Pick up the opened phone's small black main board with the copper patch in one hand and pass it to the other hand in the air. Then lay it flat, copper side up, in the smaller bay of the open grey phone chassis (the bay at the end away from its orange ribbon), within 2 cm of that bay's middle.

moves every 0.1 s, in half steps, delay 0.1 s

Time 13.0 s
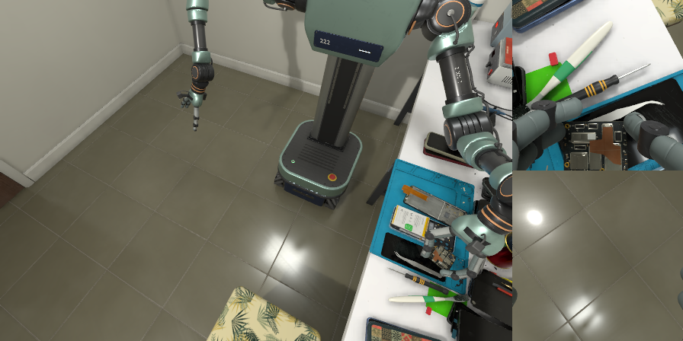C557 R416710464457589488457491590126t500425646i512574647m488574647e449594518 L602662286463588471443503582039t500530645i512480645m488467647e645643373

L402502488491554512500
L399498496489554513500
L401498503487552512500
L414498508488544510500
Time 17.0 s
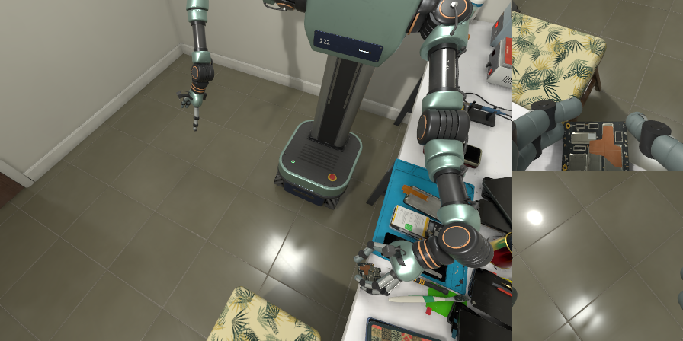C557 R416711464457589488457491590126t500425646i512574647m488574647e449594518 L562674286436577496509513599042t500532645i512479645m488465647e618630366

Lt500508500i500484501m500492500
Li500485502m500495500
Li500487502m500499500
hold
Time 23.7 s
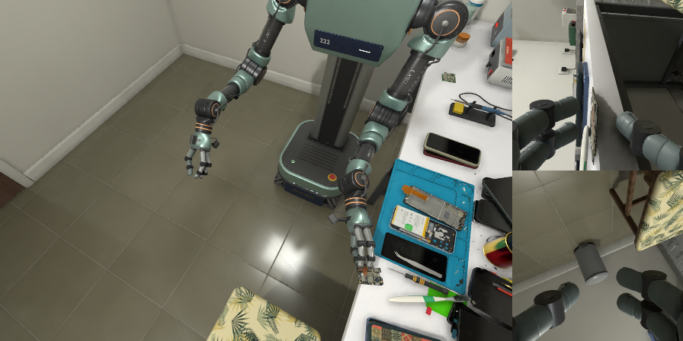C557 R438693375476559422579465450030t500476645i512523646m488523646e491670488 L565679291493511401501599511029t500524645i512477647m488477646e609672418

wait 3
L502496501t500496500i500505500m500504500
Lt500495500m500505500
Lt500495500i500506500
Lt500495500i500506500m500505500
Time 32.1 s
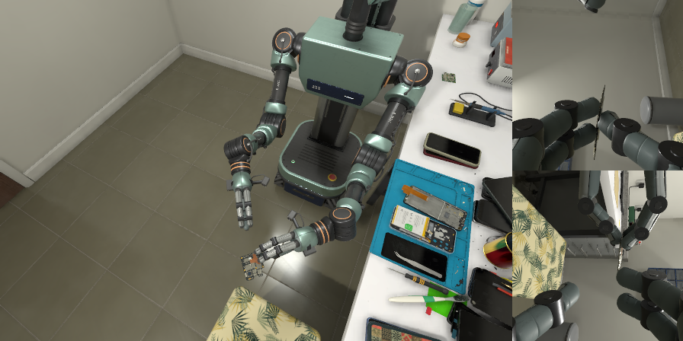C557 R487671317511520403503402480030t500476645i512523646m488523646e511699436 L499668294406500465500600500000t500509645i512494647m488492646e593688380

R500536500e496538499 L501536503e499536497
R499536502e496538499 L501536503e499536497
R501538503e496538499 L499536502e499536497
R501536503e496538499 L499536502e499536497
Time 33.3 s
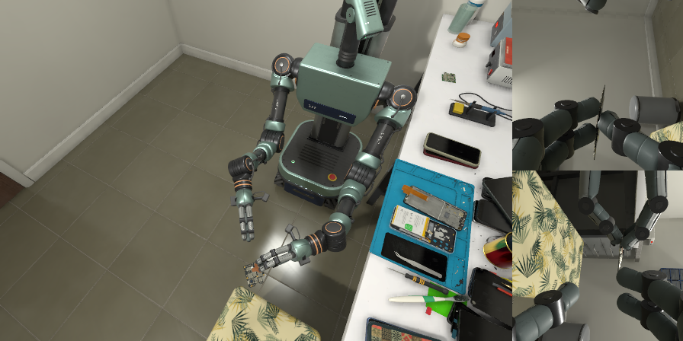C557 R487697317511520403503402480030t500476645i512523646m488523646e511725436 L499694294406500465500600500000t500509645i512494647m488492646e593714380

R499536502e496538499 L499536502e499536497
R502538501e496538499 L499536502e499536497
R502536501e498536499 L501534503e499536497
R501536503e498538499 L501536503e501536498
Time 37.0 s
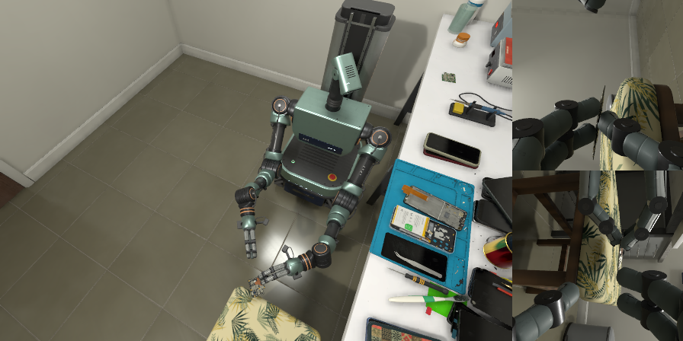C557 R488750317511520403503402480030t500476645i512523646m488523646e511779435 L499746294406500465500600500000t500509645i512494647m488492646e593768380

L494500493500500504500
L489504483502500511500
L486512475503500514500
L487520472504500512500
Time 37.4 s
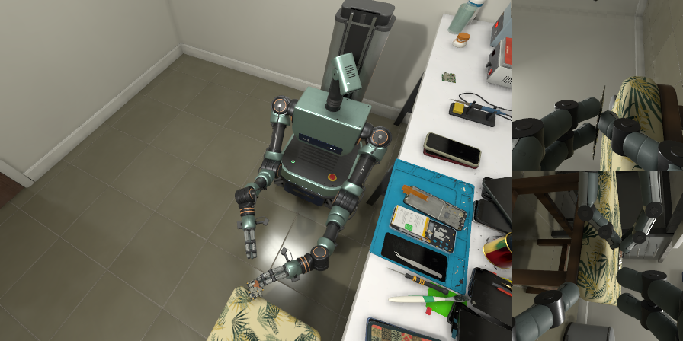C557 R487750317511520403503402480030t500476645i512523646m488523646e511779435 L497747291407495465494600502000t500508645i512494647m488492646e592766379

L491522479503498508500
L496520488
L498516495
L500510500
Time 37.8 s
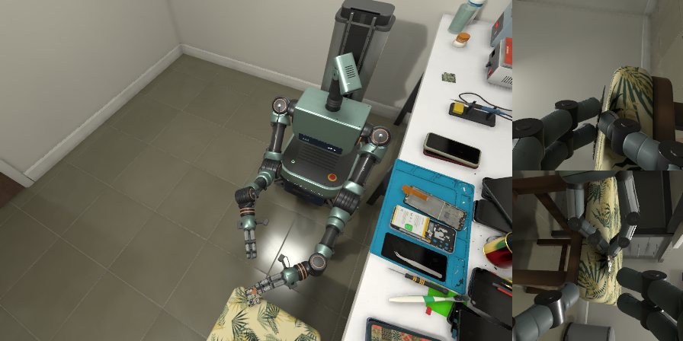C557 R488750317511520403503402480030t500476645i512523646m488523646e511779435 L495752287407491464489599503000t500509645i512494647m488492646e591759376

L499506502
L499502502
hold
hold
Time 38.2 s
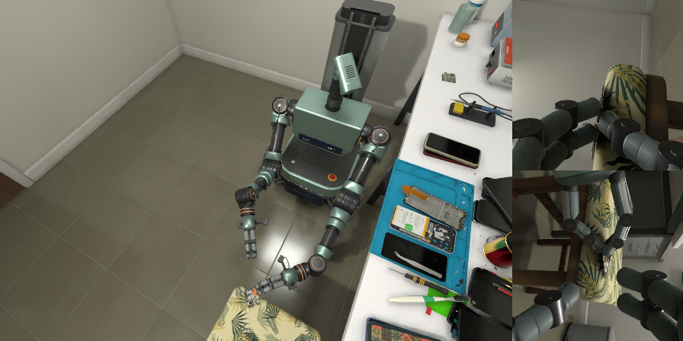C557 R488750317511520403503402480030t500476645i512523646m488523646e511779435 L495754286407491464490599503000t500508645i512494647m488492646e591758375

L501498503t500495498i500505498m500503499
Lt500501500i500501500m500501500
Lt500502500i500498500m500499500
Lt500503500i500497500m500497500
Lt500503500i500496500m500496500
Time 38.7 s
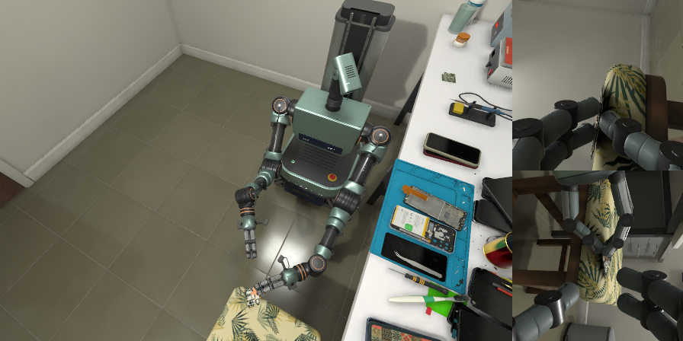C557 R488750317511520403503402480030t500476645i512523646m488523646e511779435 L495754286407491464490599503001t500510646i512494647m488491647e591758375

Lt500507500i500490500m500491500
Lt500512500i500485499m500487500
Lm500490500
hold
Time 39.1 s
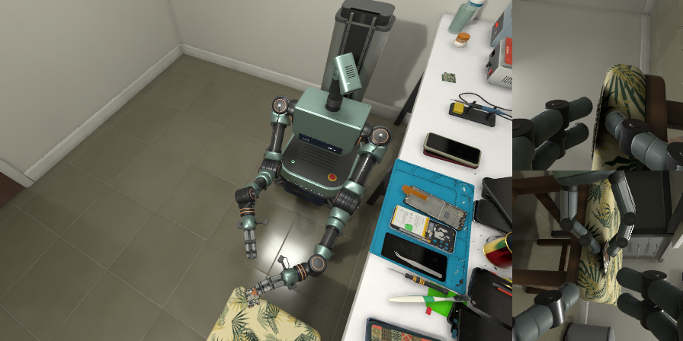C557 R488750317511520403503402480030t500476645i512523646m488523646e511779435 L495754286407492464490599504015t500517646i512485647m488484646e591758375

Lt500503500
Li500499500
hold
L509498505
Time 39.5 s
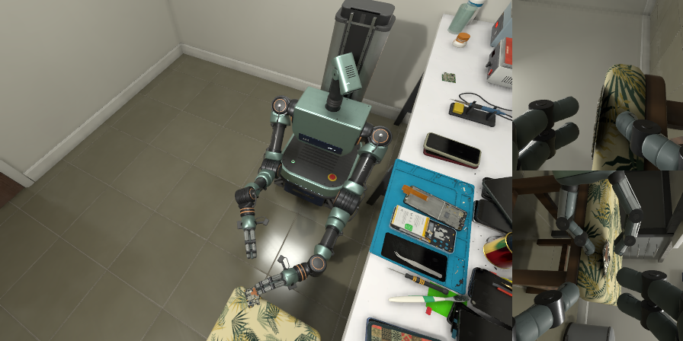C557 R487750317511520403503402480030t500476645i512523646m488523646e511779435 L495754286407492464490599503029t500524646i512477646m488478646e591758375

L522498510502500501500
L535498515509498504500
L545490521519494505500
L553486524528490504500t500503500i500497500m500496500
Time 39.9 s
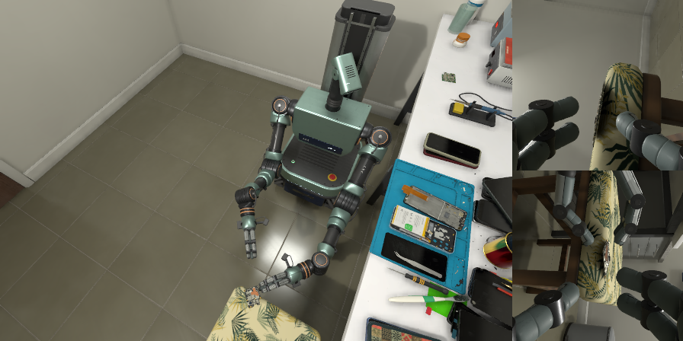C557 R488750317511520403503402480030t500476645i512523646m488523646e511779435 L500754289408492463488599508029t500524646i512477646m488477647e593765378

L549480523535488505500t500512500i500489500m500488500
L540476519542488507500t500516500i500484500m500484500
L529472513546486509500t500514500
L524472511546484509500m500492500
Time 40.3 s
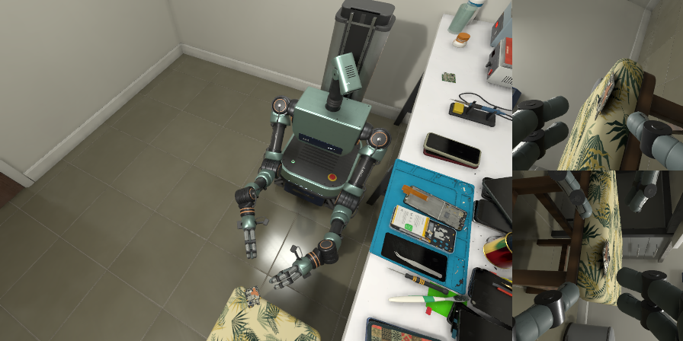C557 R488750317511520403503402480030t500476645i512523646m488523646e511779435 L510750293412501453483593534052t500535646i512466647m488466647e598778384

L518470509548484510500
L515472506548484510500
R502500494501500498500 L511470504546484509500
R506500485 L509470504548484508500
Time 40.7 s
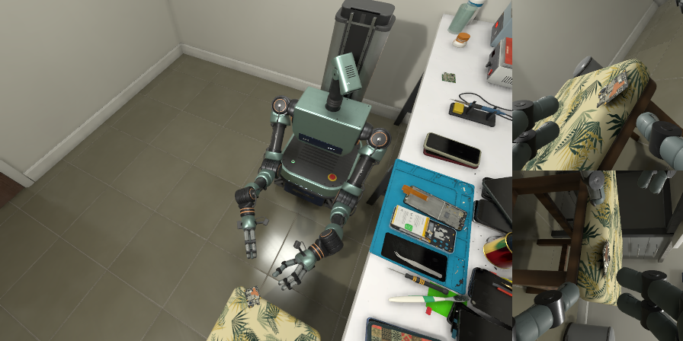C557 R488750317511520403503402480030t500476645i512523646m488523646e511779435 L514745294417513445472575560062t500541646i512461646m488461647e596778386

R509500476 L506470502548486508500
R511500470 L504470500548484510500
R510502467 L503470497548484510500
R508500467 L501470496547484507500
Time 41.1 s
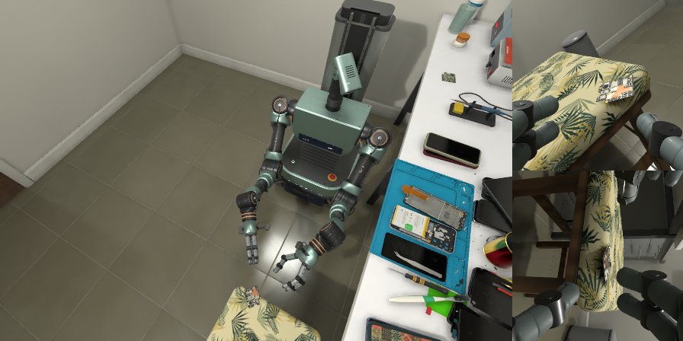C557 R489751311511521403502402479030t500476645i512523646m488523646e511776433 L515739294423528443459547578062t500541646i512461646m488461647e593772383

R508502467501500498500 L500470496547486507500
R506500466 L497470497547486507500
R504502472 L498476495540486507500
R502502477 L498478495534488506500
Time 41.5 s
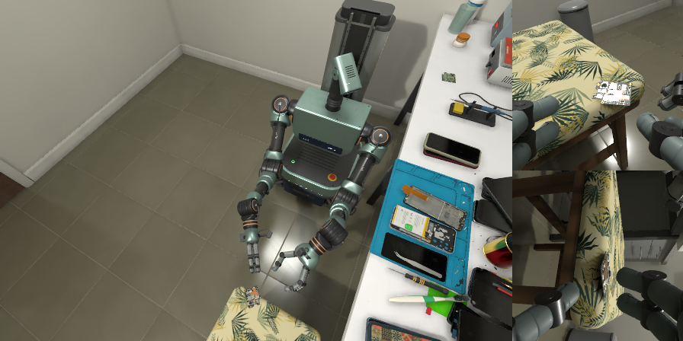C557 R491752303511521403501402479030t500476645i512523646m488523646e511770429 L515734293427543447449516584062t500541646i512461646m488461647e590760377

R499500485 L498484495525492503500
R500498489 L499486497516494502500
L500492500510498502500
R500498500
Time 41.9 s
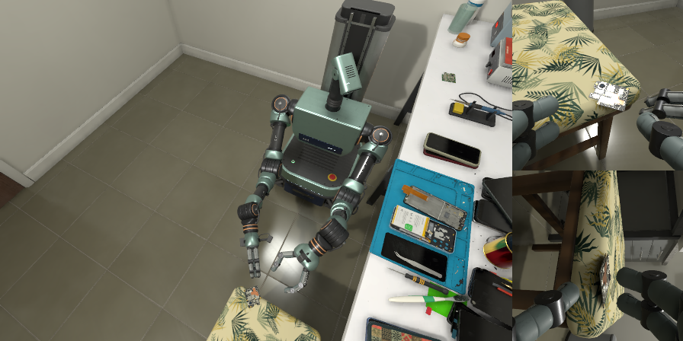C557 R491752300511521403502402479030t500476645i512523646m488523646e510767427 L515731292429550451444501583062t500541646i512461646m488461647e589751374

hold
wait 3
L498496499
hold
hold
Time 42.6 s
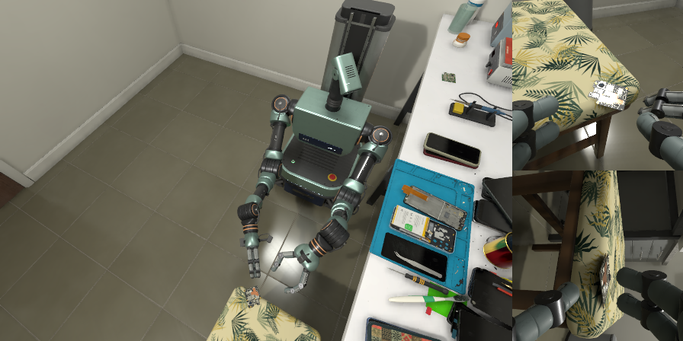C557 R491752300511521403501402479030t500476645i512523646m488523646e510767427 L514731291428550451444500583062t500541646i512461646m488461647e589750374

hold
R498500489
R497500475
R496498466
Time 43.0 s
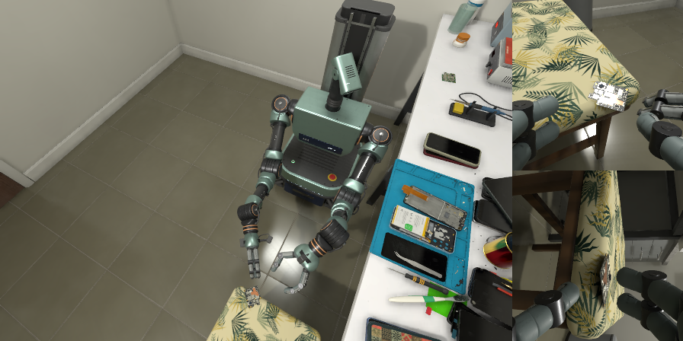C557 R491753299511521403501402479030t500476645i512523646m488523646e510766426 L514731291428550451444500583062t500541646i512461646m488461647e589750374

R497500463499500502500
R498502467
R498500478
R499500487
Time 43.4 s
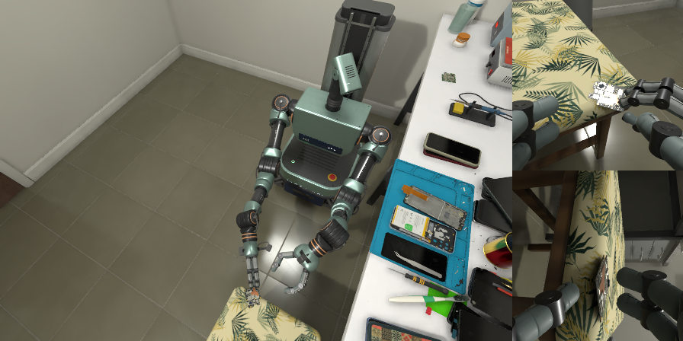C557 R490753291511521403502402479030t500476645i512523646m488523646e507756422 L514731291428550451444500583062t500541646i512461646m488461647e589750374

R499498491
hold
hold
hold
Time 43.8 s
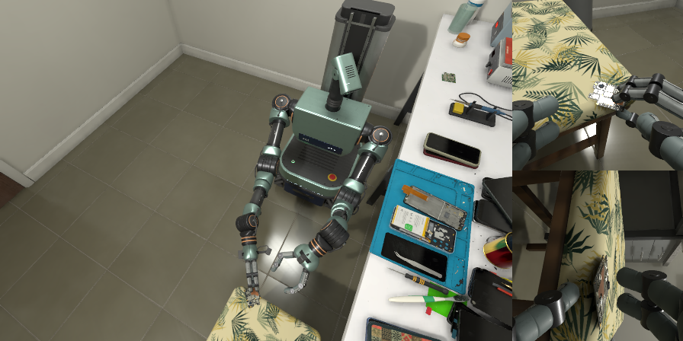C557 R490753288511521403502402479030t500476645i512523646m488523646e506751421 L514731291428550451444500583062t500541646i512461646m488461647e589750374

Rt500505500i500496500m500496500
hold
hold
Rt500505500i500496500m500496500
Rt500505500i500496500m500496500
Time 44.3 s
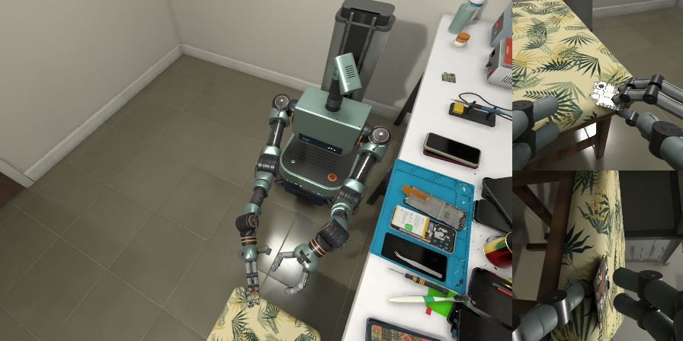C557 R490753288511521403502402479022t500481645i512520646m488520646e506751421 L514731291428550452444500583062t500541646i512461646m488461647e589750374

hold
Rt500505500i500496500m500496500
Rt500505500i500496500m500496500
Ri500496500m500496500
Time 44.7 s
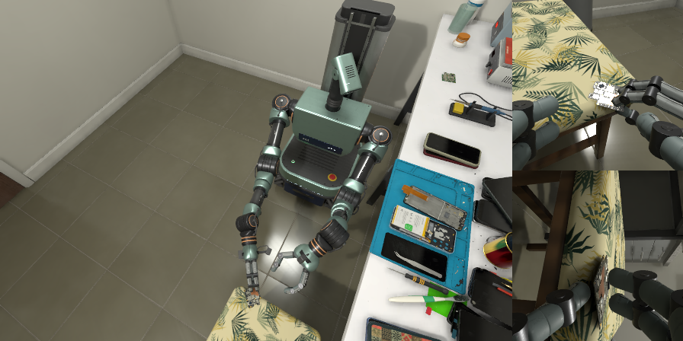C557 R490753288511521403502402479013t500486645i512516646m488516646e506751421 L514731291428550451444500583062t500541646i512461646m488461647e589750374

Rt500505500i500496500m500496500
Rt500505500i500496500m500496500
Ri500496500m500496500
Rt500503500i500496500m500496500
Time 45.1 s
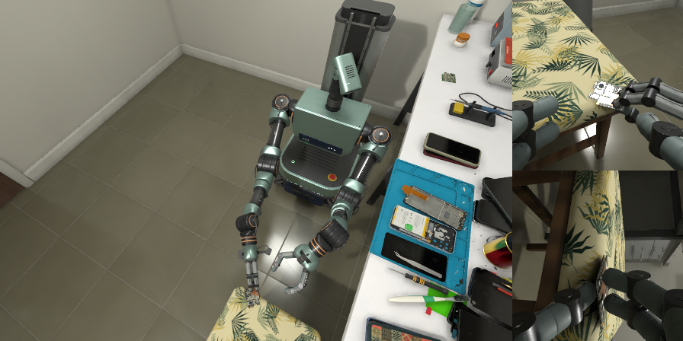C557 R490753288511521403502402479003t500491645i512512646m488512646e506751421 L514731291428550451444500583062t500541646i512461646m488461647e589750374

Rt500501500i500501500m500500501
Rt500505498i500498499m500498499
Rt500509495i500495497m500495497
Rt500511494i500492497m500492496
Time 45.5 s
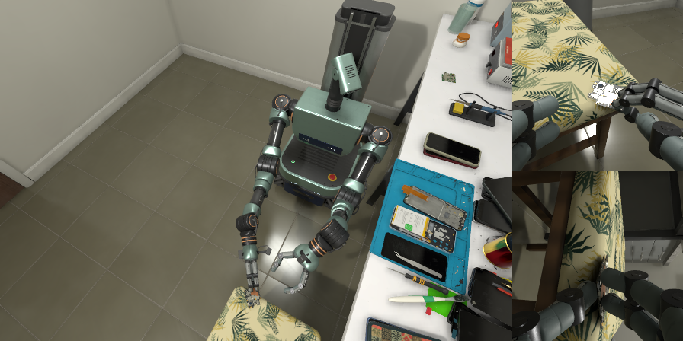C557 R490753288511521403502402479002t500492646i512511647m488511647e506751421 L514731291428550451444500583062t500541646i512461646m488461647e589750374

Ri500492497
Rm500492497
Rt500509496
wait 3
R501492503 L502492501
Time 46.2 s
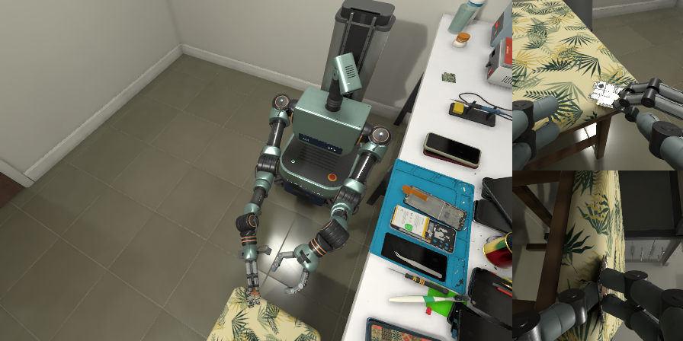C557 R490753288511521403502402479000t500494645i512510646m488510646e506751421 L514731291428550451444500583062t500541646i512461646m488461647e589750374

R501484503e498484499 L502484501e500488500
R501476503e498474499 L499476502e499480502
R501470503e498470499 L499472502e499474502
R499468502e498466499 L499468502e499470502
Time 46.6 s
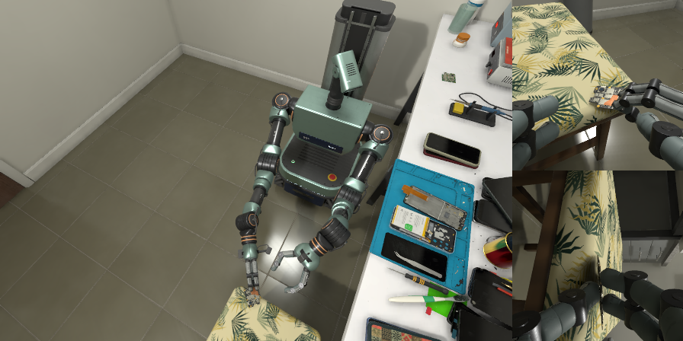C557 R490750288511521403502402479000t500494645i512510646m488510646e506748421 L514727291428550451444500583062t500541646i512461646m488461647e589748373

R501460503e498460499 L502460501e500464500
R501450503e498456499 L501452503e500456500
R501448503e498456499 L502450501e498454499
R501452503e498458499 L500454500e498458499
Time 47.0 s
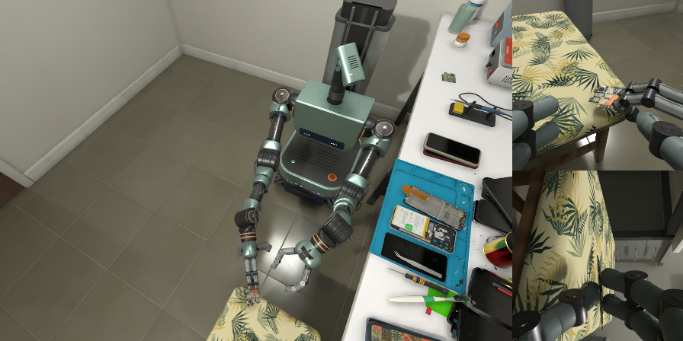C557 R490741288511521403502402479000t500494645i512510646m488510646e506741421 L514719291428550451444500583062t500541646i512461646m488461647e589740373

R501458503e498460499 L499458502e500462500
R501462503e498460499 L499462502e499464502
R501458503e498458499 L501460503e499462502
R500456504e498458499 L501458503e500460500
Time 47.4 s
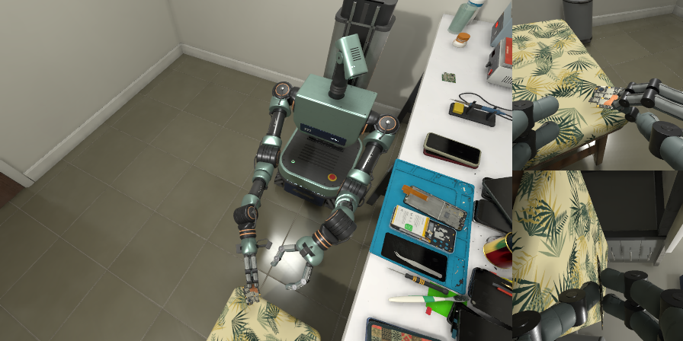C557 R490732288511521403502402479000t500494645i512510646m488510646e506732421 L514710291428550451444500583062t500541646i512461646m488461647e589731373

R500458504e498458499 L502458501e500460500
R499458502e498456499 L500456500e500458500
R501460503e498458499 L499458502e500462500
R501460503e498458499 L499460502e499462502
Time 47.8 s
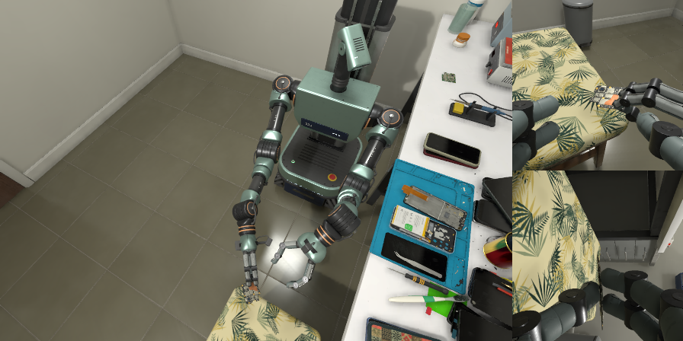C557 R489723288511521403502402479000t500495645i512510646m488510646e506723421 L514701291428550451444500583062t500541646i512461646m488461647e589722373

R501456503e498456499 L501458503e500460500
R501456503e498458499 L501458503e500460500
R501460503e498460499 L502460501e500464500
R501462503e498462499 L500462500e500464500
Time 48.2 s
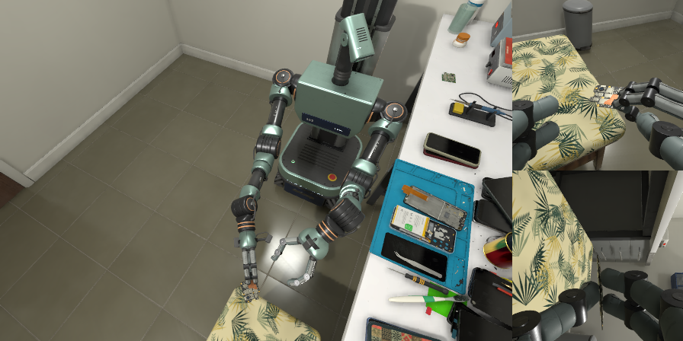C557 R490715288511521403502402479000t500495645i512510646m488510646e506715421 L514693291428550451444500583062t500541646i512461646m488461647e589713373

R501462503e498462499 L500464500e500464500
R500464504e500464500 L501464503e499468502
R500462504e498460499 L501462503e499464502
R501460503e498456499 L501458503e499460502
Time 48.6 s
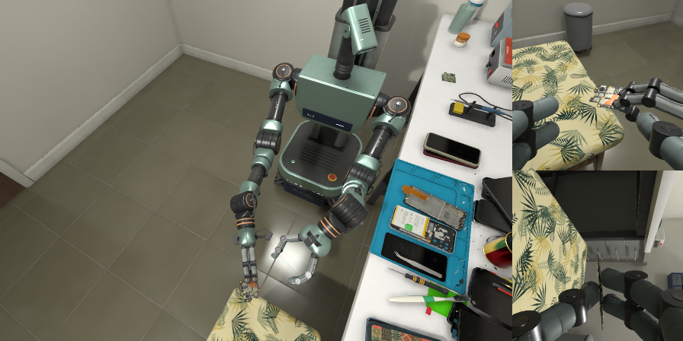C557 R489707288511521403502402479000t500495645i512510646m488510646e506708421 L514685291428550451444500583062t500541646i512461646m488461647e589706373

R501458503e498456499 L499458502e499460502
R501458503e498458499 L499460502e500462500
R500460504e498460499 L501460503e499464502
R500458504e498458499 L501458503e500460500
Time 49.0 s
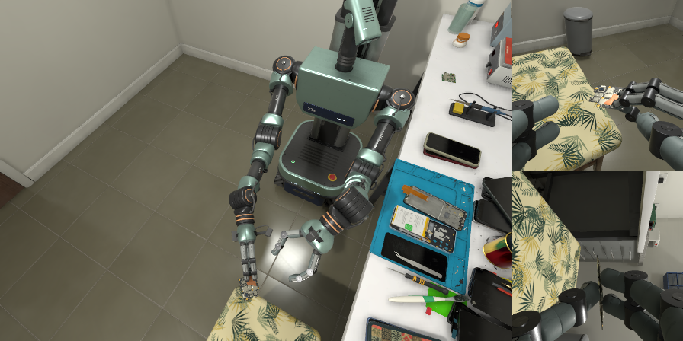C557 R489699288511521403502402479000t500495645i512510646m488510646e506699421 L514677291428550451444500583062t500541646i512461646m488461647e589697373

R501456503e498456499 L499458502e500458500
R501458503e498458499 L499460502e500462500
R503462503e498462499 L501462503e500464500
R500466504e498462499 L502464501e500466500
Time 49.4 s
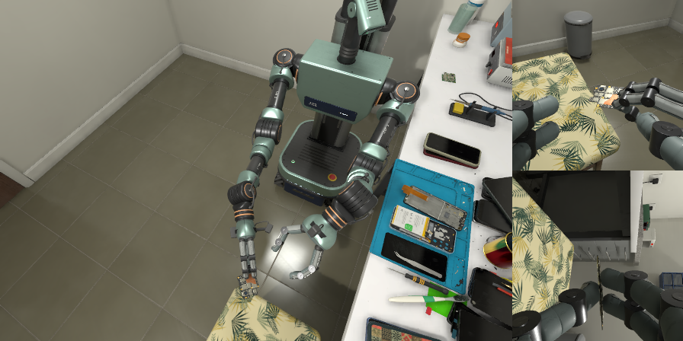C557 R489691288511521403502402479000t500495645i512510646m488510646e506691421 L514669291428550451444500583062t500541646i512461646m488461647e589689373

R500458504e498458499 L502458501e500460500
R500458504e498456499 L501458503e500460500
R503456503e498454499 L501456503e500458500
R503458503e498454499 L501458503e500460500
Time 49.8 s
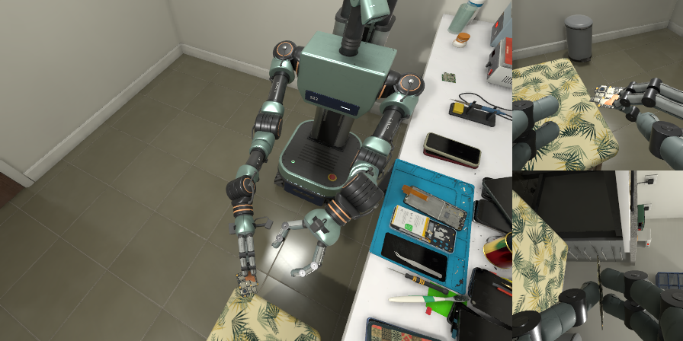C557 R489682288511521403502402479000t500495645i512510646m488510646e506683421 L514660291428550451444500583062t500541646i512461646m488461647e589681373

R501456503e498454499 L499456502e500458500
R500458504t500508496i500492496m500491496e498458499 L499460502e500462500
R500460504e498458499 L499462502e500462500
R500458504e498456499 L501458503e500460500
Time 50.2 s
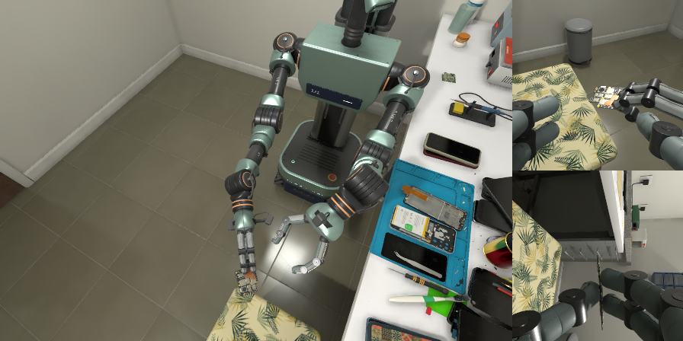C557 R490674288511521403502402479000t500494645i512510646m488510646e506674421 L514652291428550451444500583062t500541646i512461646m488461647e589673373

R500456504e498454499 L501456503e500458500
R500454504e498452499 L501454503e500458500
R501456503e498452499 L501456503e500458500
R501460503e498456499 L501460503e500462500
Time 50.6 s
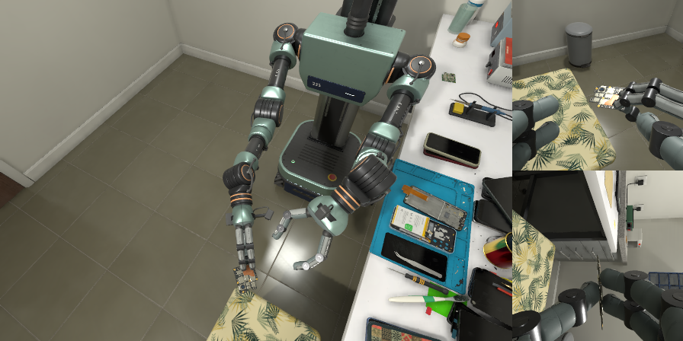C557 R489665288511521403502402479000t500494645i512510646m488510646e506665421 L514643291428550451444500583062t500541646i512461646m488461647e589664373

R502462505e498460499 L501462503e500462500
R502460505e498456499 L499462502e499462502
R502464505e498456499 L501466503e499464502
R501472503e498462499 L501472503e499470502
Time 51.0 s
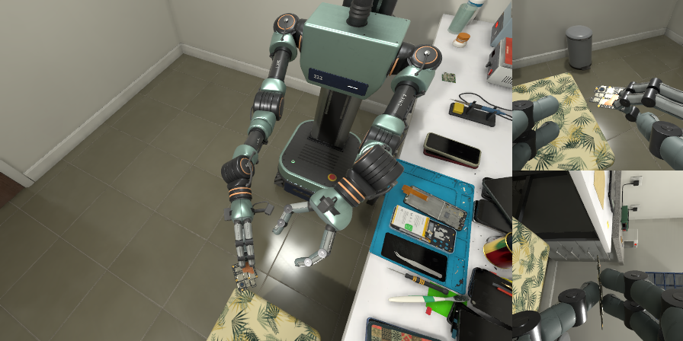C557 R489657288511521403502402479000t500494645i512510646m488510646e506657421 L514635291428550451444500583062t500541646i512461646m488461647e589656373

R501480503e498472499 L501478503e500478500
R500486504e498482499 L499486502e500486500
R500490504 L499490502
hold
